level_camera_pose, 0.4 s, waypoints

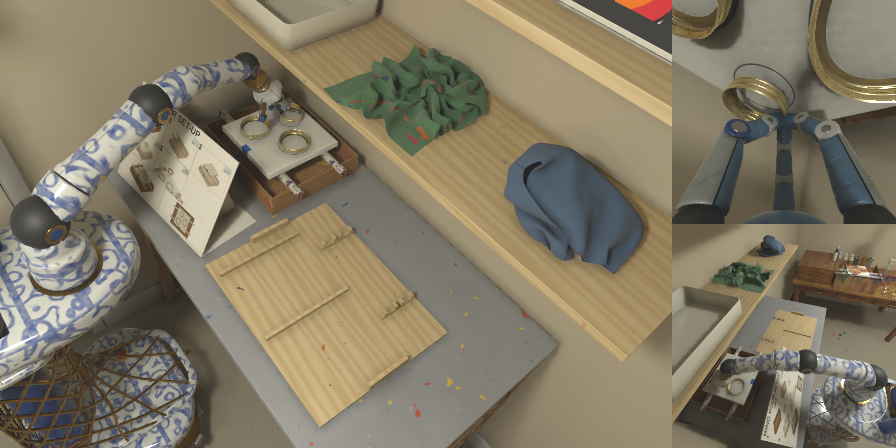R -92 1055 1316, 34 84 43, -78 0 63, 0, tips 0 -8 146, 5 4 145, -6 4 145. Base. Camera 1185, 6 78 63, 100 -8 0
R477764579534584543422500563000t500500500i500500500m500500500 B500500500

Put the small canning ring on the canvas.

R477767579t500511494i497494497m503495498
